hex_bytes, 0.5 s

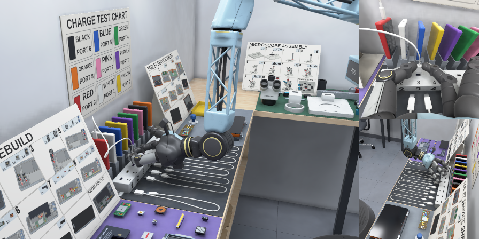R -136 497 985, -89 30 35, 35 -5 93, 9, tips 0 -17 174, 30 122 159, 0 15 177, -30 126 155. Base. Camera 574, 0 36 93, 100 -1 0

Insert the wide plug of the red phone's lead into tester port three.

7D37F7800800800800FFF800800800800800800800800800800800800800800800
